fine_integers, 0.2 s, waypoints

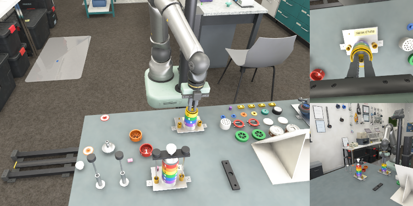R -43 444 134, 0 0 -100, -100 0 0, 11. Camera 188 1133 789, -7 -74 -66, -100 10 0
-4313,44406,13385,22159,-22267,84,1079

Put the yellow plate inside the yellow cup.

-4260,44444,11681,22160,-22270,58,782
